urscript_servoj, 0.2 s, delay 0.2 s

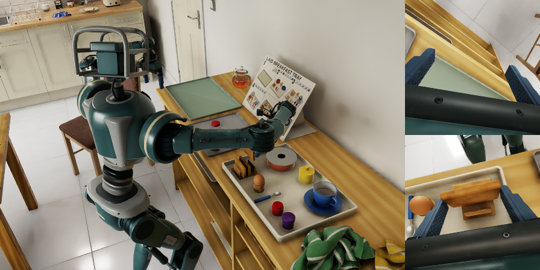R joints 91 53 -101 74 -52 114 -131, 397 -314 117, -67 30 -68, 40 92 1, 81. L joints 103 66 -84 105 100 -105 41, 420 332 215, 0 0 -100, -1 100 0, 110. Torso joints 381. Base. Camera -560 -1049 976, 57 61 -55, 70 -71 -6
servoj([1.5852, 0.9222, -1.7580, 1.2926, -0.9059, 1.9834, -2.2885]) # right
rq_move(66) # right
servoj([1.7898, 1.1600, -1.4639, 1.8397, 1.7455, -1.8397, 0.7199]) # left
rq_move(0) # left
set_torso([0.381])
set_base([0.000, 0.000, 0.0000])

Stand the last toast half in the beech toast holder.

servoj([1.4793, 0.8936, -1.7672, 1.2412, -0.9633, 1.9043, -2.3654]) # right
rq_move(69) # right
set_base([0.000, 0.000, 0.0001])
